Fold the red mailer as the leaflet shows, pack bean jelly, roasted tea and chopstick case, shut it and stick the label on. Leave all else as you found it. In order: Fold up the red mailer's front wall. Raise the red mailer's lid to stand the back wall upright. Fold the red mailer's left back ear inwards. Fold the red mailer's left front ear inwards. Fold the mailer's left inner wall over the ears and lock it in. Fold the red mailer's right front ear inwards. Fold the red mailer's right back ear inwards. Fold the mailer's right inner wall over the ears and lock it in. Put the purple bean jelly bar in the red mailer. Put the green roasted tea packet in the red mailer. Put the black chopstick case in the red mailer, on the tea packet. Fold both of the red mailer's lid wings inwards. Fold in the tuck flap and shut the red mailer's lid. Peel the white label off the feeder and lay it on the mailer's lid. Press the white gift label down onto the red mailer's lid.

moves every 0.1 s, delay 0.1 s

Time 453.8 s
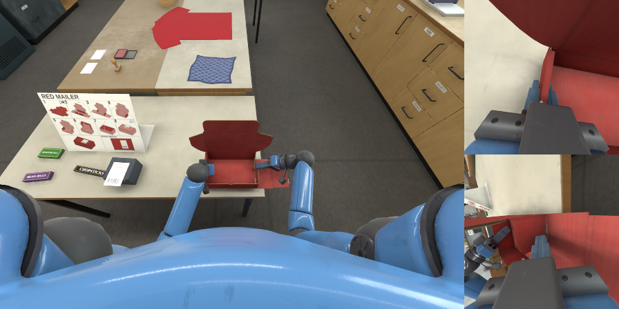C560 R534688342428567516569572508000e555651256 L466691342500586551600500501013e441651237 E500560

R544492497495498477500
R545493497496499479500
R546496496498500491500
R547500495501501504500
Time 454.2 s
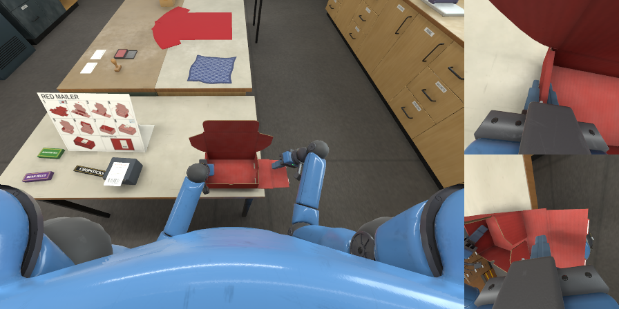C560 R554684340451586511587549506000e558650261 L467691342500586551600500501013e441651237 E500560

R547503494505502511500
R543503494507503512500
R527502496505503507500
R509501499
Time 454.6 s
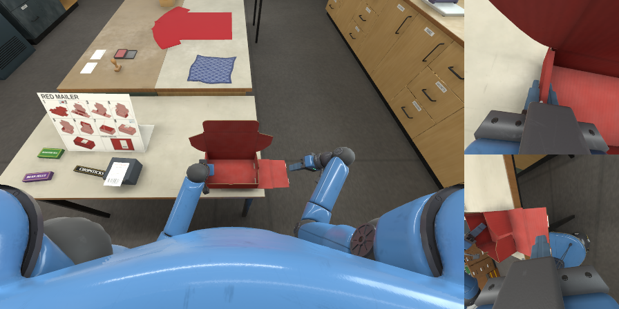C560 R573685337439577519579561507000e563650262 L466691342499586551600500501013e441651237 E500560

hold
hold
hold
hold
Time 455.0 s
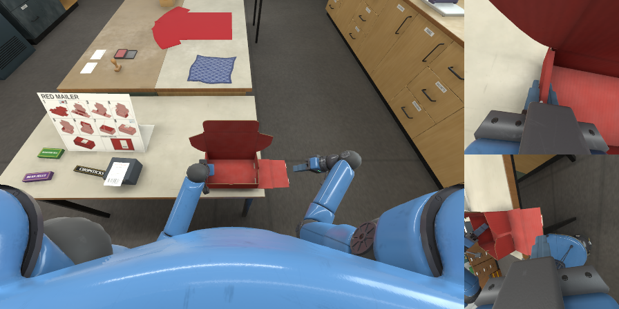C560 R574685337439576520579561507000e563650262 L467691342500586551600500501013e441651237 E500560

R500500502
hold
hold
hold
R500507500498499500500 L500504501502500497500
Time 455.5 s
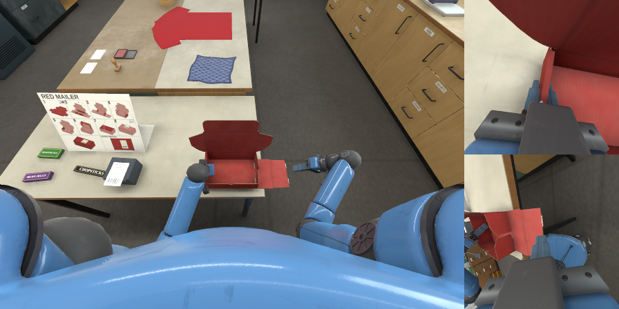C560 R574685337439576520579561507000e563650262 L467691342500586551600500501013e441651237 E500560

R500512498497498501500 L501502501503500495500
R498513498497498501500 L501500501503500494500
R493511498496497501500 L501498501502500493500
R482506499496497501500
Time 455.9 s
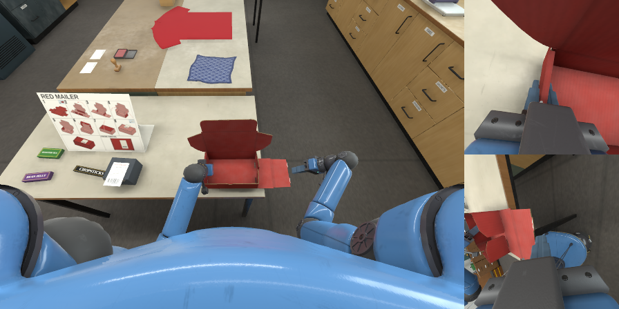C560 R572691336437576513577563507000e564649263 L467691342507585552600492500013e441651235 E500560

R473500499497497501500
R476488499500500500500 L501502500501500502500
R481477500503503499500 L502504500501500504500
R479475500504502498500 L503505500502500504500
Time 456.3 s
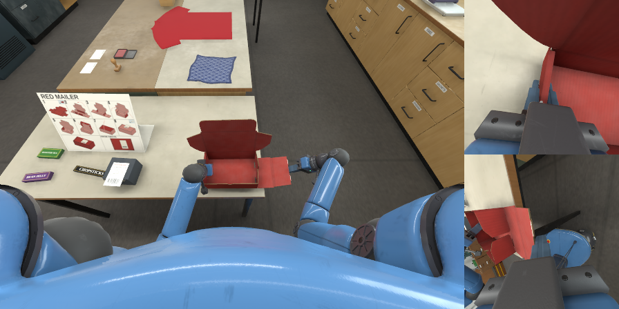C560 R563686336437577513578562506000e560650260 L467691342503585552600496500013e441651236 E500560

R478475500505500497540 L502506500502500504500
R477476501505500493540 L502507500
R476476502504500488540 L501506500503499500500
R473479503505500485540
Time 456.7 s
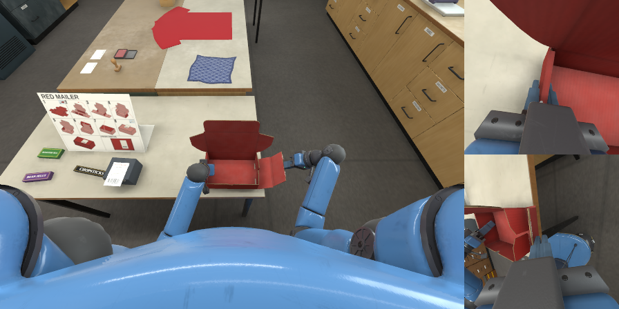C560 R553674337447583519585552509017e556651256 L467691342500586551600500499013e441651237 E500560

R472482502506502484535
R472483500507504483500
R474485500507504484500
R484490500505503491500
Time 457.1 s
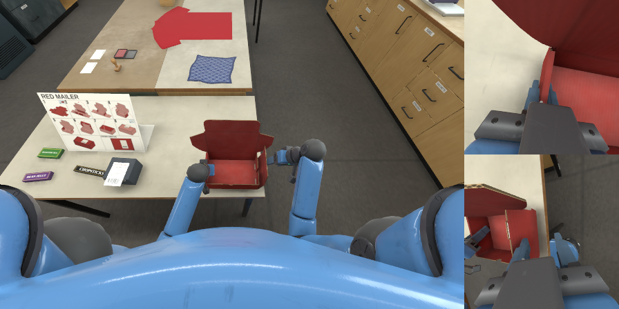C560 R541667337472591530596527509052e553652250 L467691342501586551600500499013e441651237 E500560

R494496500502501497500
hold
hold
hold
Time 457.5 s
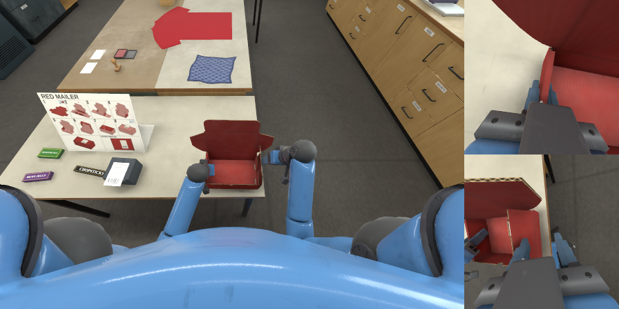C560 R539666337475591532597524508052e552652249 L467691342501586552600500499013e441651237 E500560

R500500501
R498500501
R487501503504502499500
R476502506508503498500
R473506509508502498500
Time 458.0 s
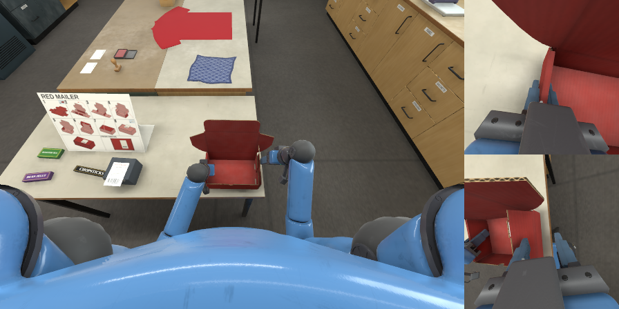C560 R535666338476590536597523508052e552652246 L467691342500586552600500499013e441651237 E500560

R476511511508502498500
R481517510508502497500
R486522506506503495500
R492526503504505491500
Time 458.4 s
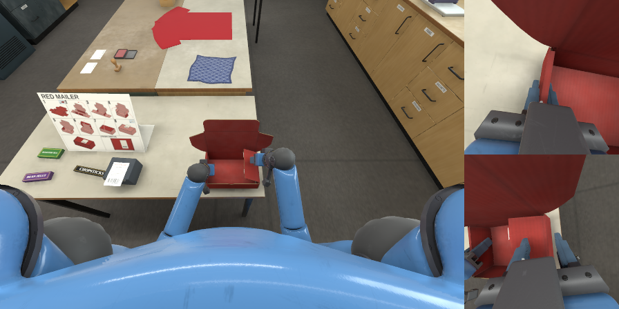C560 R526672341482587547598517507052e554652242 L467691342500586552600500501013e441651237 E500560

R496529500502506489497
R499530499501505491500
R501529499500504493476
R503524499
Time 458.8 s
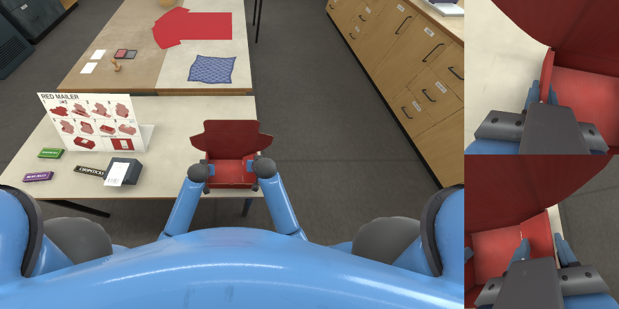C560 R524684341498586550600503499052e555651240 L467691342500586552600500500013e441651237 E500560

R504518500499501499460
R503512500499500500490
R502509500499500500490
R503509500499501499490
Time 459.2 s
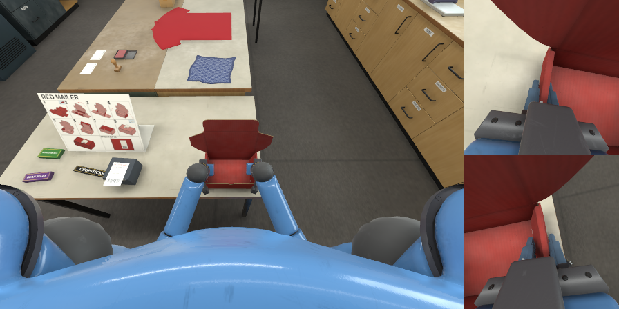C560 R526688342499586551600501499029e555651239 L467691343500586552600500500013e441651238 E500560

R504504502500501499469
R505500501
R505500501
R503499501
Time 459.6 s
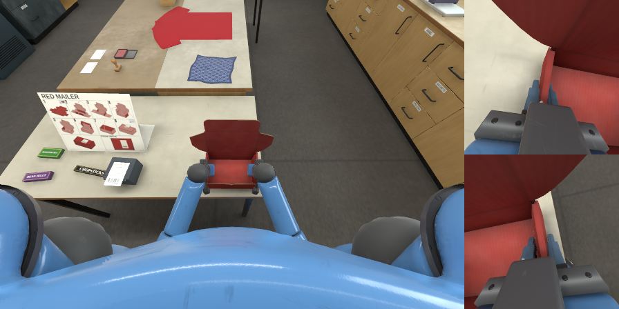C560 R527690341499586550600503498020e556651238 L467691342500586552600500500013e441651237 E500560

R501498501
R501497501
R501497501
hold
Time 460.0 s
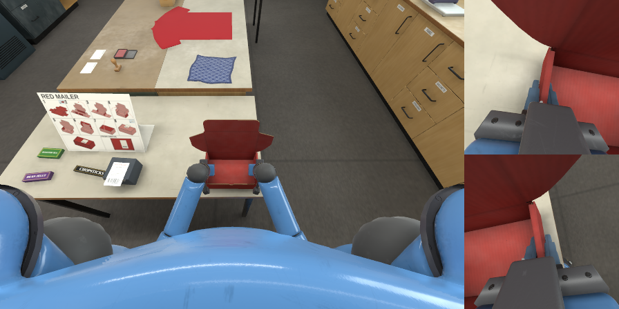C560 R528689341500586550600501498015e556651238 L467691342501586552600499500013e441651237 E500560

hold
hold
R500498502500501500507
hold
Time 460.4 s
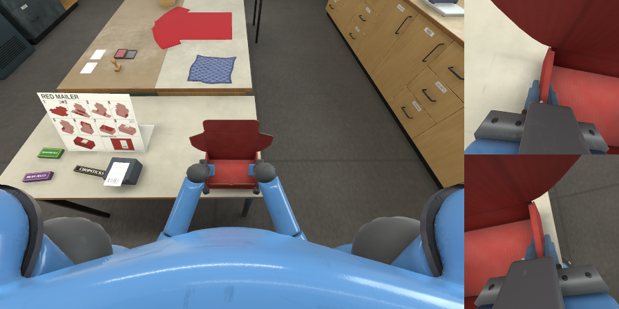C560 R528689341501586550600500498013e556651238 L467691342501586552600499500013e441651237 E500560

hold
R500502501501501500500
R499507501502500500500
R499509501503500500500
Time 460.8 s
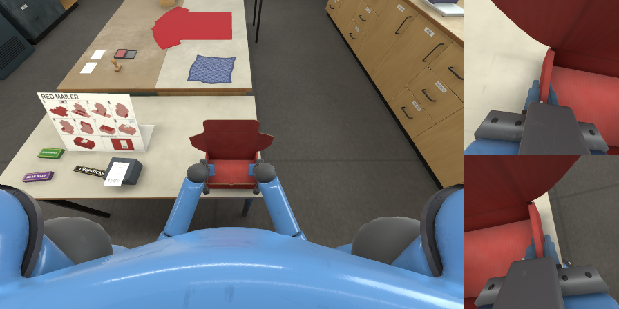C560 R528690341501586552600500498014e556651237 L467691342500586552600500500013e441651237 E500560

R500511500
R500514500
R500516500
R500516500
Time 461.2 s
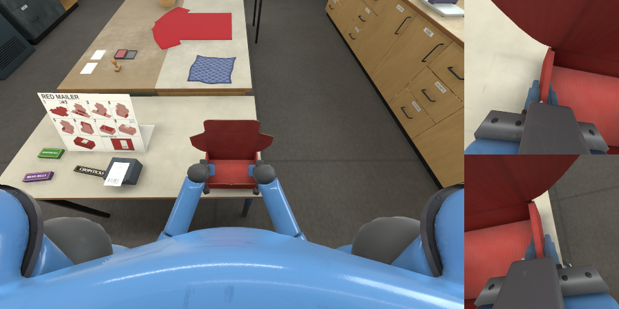C560 R528691342500585552600500499014e556651238 L467691343500586552600500500013e441651238 E500560

R500515500501501500490
hold
hold
hold
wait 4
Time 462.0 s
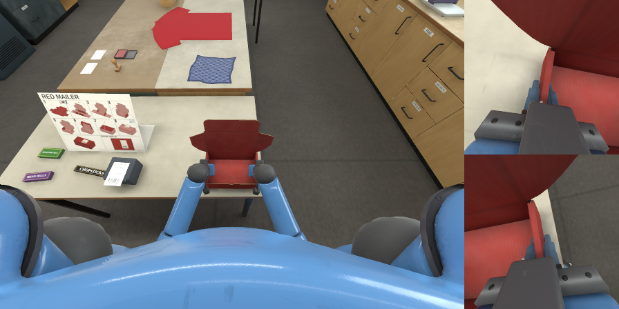C560 R528691342500586552600501498014e556651238 L467691343500586552600500500013e441651238 E500560

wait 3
R499513501502501499527 L500507501502500500527
R499511501 L500507501502501500500
R499509501
R499508501 L500507501502502500500
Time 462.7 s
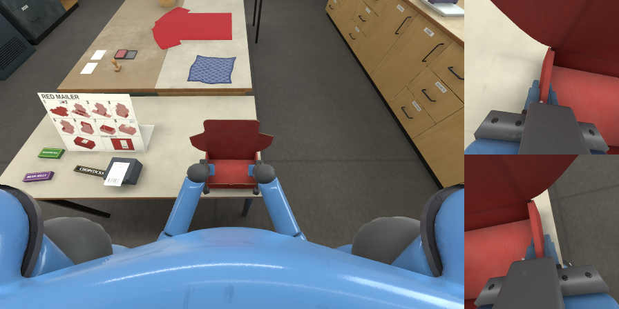C560 R528691341500586552600501498015e556651238 L467691343500586552600500500013e441651238 E500560

hold
R500508501
R500508501502501499500
hold
